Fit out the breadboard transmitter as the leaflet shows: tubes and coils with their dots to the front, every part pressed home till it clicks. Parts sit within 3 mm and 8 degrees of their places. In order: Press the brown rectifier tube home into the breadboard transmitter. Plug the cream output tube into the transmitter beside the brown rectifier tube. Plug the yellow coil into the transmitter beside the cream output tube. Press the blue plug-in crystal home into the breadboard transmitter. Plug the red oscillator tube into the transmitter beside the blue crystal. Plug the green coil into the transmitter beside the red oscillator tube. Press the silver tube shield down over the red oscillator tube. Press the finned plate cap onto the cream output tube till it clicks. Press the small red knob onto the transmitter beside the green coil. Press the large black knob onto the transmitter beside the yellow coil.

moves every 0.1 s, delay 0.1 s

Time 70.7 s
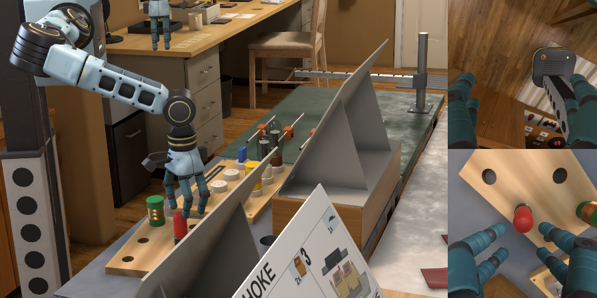C520 R471662608500600500450499587038t518473631i519527631m481527631r481473631e399576609 L444614823500600500503500400112t519566631i519434631m481434631r481566631e380576863

R499516500
hold
R498504499
hold
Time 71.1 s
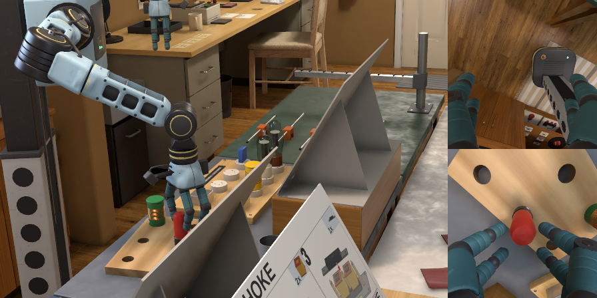C520 R471667608500600500450500587038t518473631i519527631m481527631r481473631e400577609 L444614823500600500503500400112t519566631i519434631m481434631r481566631e380576863

hold
Rt500511500i500488500m500489500r500511500
hold
Rt500503500i500497500m500497500r500503500
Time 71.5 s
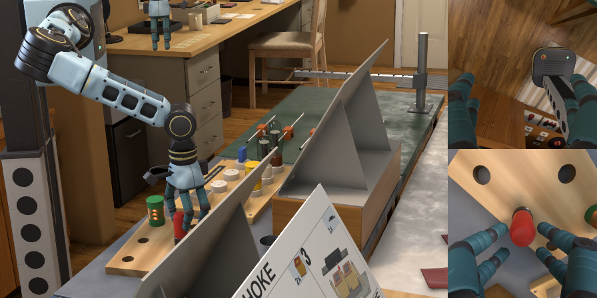C520 R471667608500600500450500587025t518480631i519522631m481521631r481480631e400577609 L444614823500600500503500400112t519566631i519434631m481434631r481566631e380576863

Rt500503498i500492497m500493498r500506498
Rt500510496i500483493m500486494r500513494
Rt500516493i500476489m500478490r500522490
R499498499t500515495i500477491r500518492
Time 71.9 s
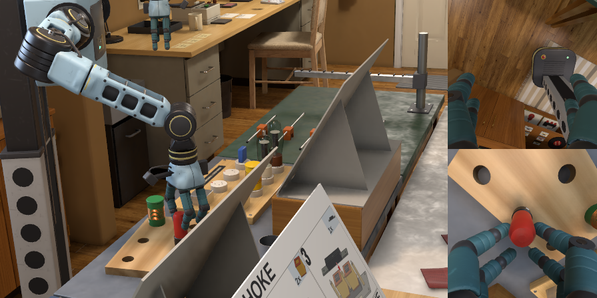C520 R471667608500600500450500587023t518480630i519520630m481508627r481491627e400577609 L444614823500600500503500400112t519566631i519434631m481434631r481566631e380576863

R499490499t500516494i500476490m500488495r500512495
R500481501500501499500m500491497
R503475506
R509474517500503500500m500491496
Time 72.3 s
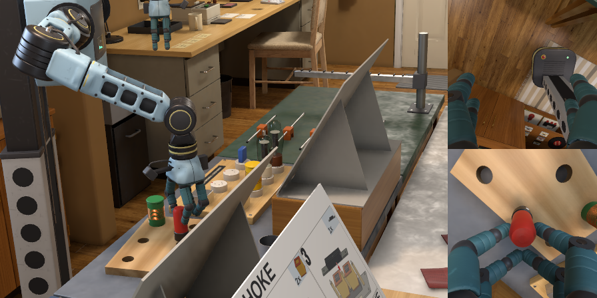C520 R471662609501600500451500587023t518481630i519520630m481506626r481494626e399575609 L444614823500600500503500400112t519566631i519434631m481434631r481566631e380576863

R518477531500505500500
R526482544500507501500
R531488554500508500500
R533493559501508500500
